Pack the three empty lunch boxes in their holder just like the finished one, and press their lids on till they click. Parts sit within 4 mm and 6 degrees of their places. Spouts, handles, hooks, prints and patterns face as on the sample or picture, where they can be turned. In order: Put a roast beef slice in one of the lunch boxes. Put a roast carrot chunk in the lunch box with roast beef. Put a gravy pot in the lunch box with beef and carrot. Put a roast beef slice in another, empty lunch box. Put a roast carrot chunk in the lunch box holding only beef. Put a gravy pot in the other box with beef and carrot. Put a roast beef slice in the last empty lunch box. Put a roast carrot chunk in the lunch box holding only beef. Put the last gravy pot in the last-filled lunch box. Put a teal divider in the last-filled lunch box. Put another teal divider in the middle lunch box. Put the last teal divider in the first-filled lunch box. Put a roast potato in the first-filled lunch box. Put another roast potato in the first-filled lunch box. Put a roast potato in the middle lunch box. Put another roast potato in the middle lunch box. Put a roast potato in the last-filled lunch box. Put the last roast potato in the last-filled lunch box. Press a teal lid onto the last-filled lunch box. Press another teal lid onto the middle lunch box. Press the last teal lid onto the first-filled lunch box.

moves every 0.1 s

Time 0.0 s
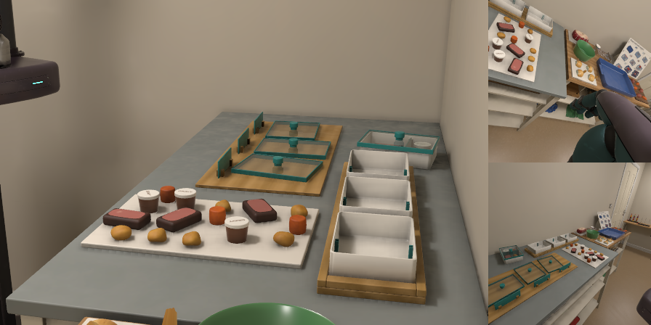C518 R357542532500600500579500439096t515488623i521606624m504606625r487607622l472604602e341451624

hold
R500502501
R500507501e500507500
R500514501e500515500
R499522501e500523500
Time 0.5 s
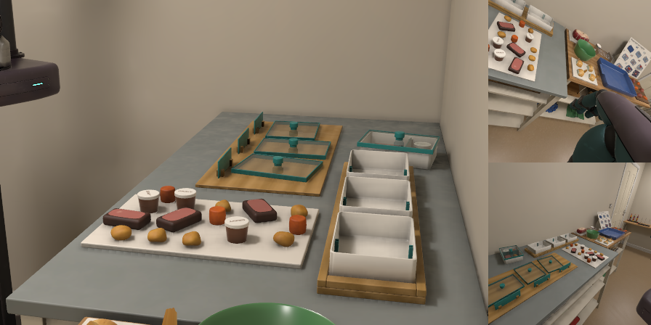C518 R357544532500600500579500439096t515488623i521606624m504606625r487607622l472604602e341453624

R499529500e500526498
R499531500e500527498
R500531500e500527498
R500528501e500527500
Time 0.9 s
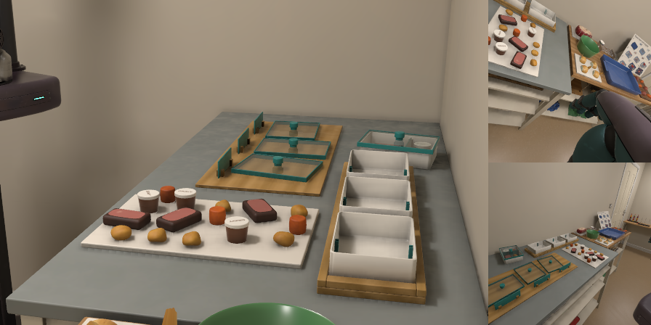C518 R357554532500600500579500439096t515488623i521606624m504606625r487607622l472604602e341461623

R500527501e500527500
R500526501e500527501
R499525500e500527501
R499525500e500527501
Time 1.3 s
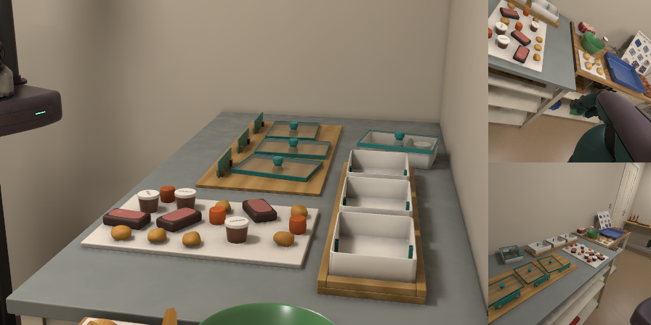C518 R357564532500600500579500439096t515488623i521606624m504606625r487607622l472604602e341471623

R499526500e500527500
R500526501e500527500
R500526501e500527500
R500522501e500526502
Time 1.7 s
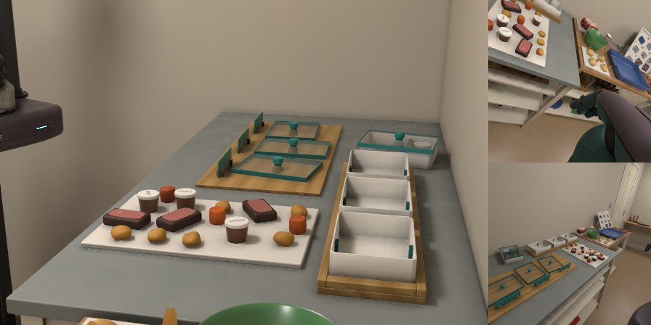C518 R357573532500600500579500439096t515488623i521606624m504606625r487607622l472604602e341480623

R500515501e500522503
hold
hold
R499501500
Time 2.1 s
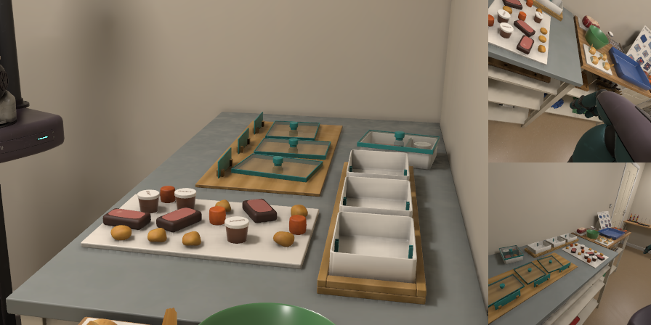C518 R357576532500600500579500439096t515488623i521606624m504606625r487607622l472604602e341485624

hold
hold
hold
hold
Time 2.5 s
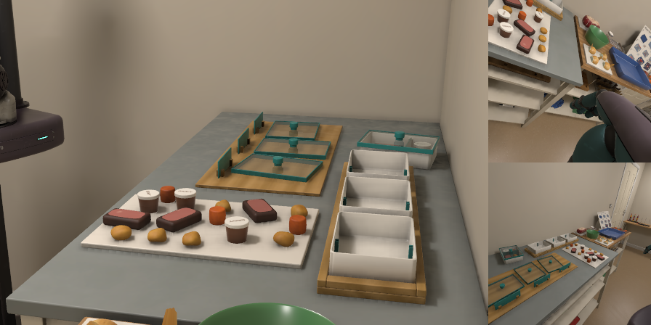C518 R357576532500600500579500439096t515488623i521606624m504606625r487607622l472604602e341485624

R500500501 B505499506
B516497517
B530494531
B542492543
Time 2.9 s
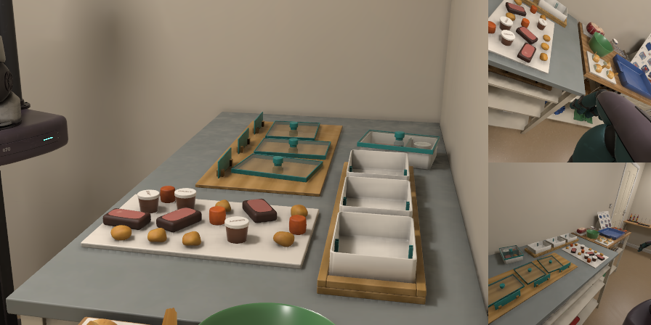C518 R370576528500600500583500444096t515488623i521606624m504606625r487607622l472604602e346485620

B551490554
B557490561
B561490564
B561490564
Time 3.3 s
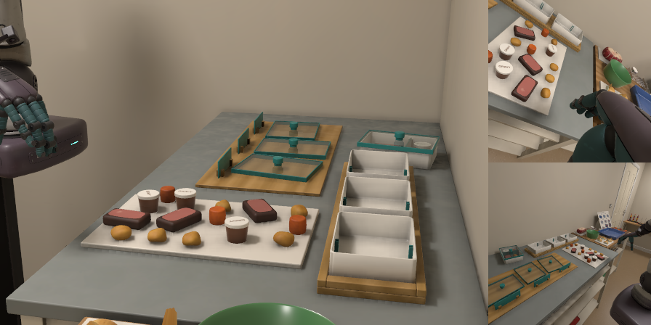C518 R410577519500600500592500461096t515488623i521606624m504606625r487607622l472604602e368485606

B558490561
B552491555
B543492546
B531494534
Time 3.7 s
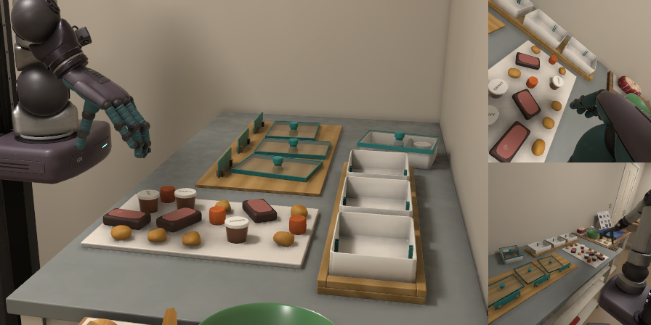C518 R445577517500600500597500476096t515488623i521606624m504606625r487607622l472604602e391485596

B518496520
B506499507
hold
hold
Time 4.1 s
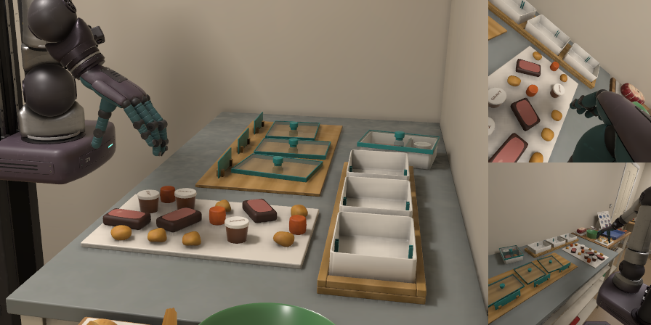C518 R449576518500600500597500478096t515488623i521606624m504606625r487607622l472604602e396485595

hold
hold
hold
hold
hold
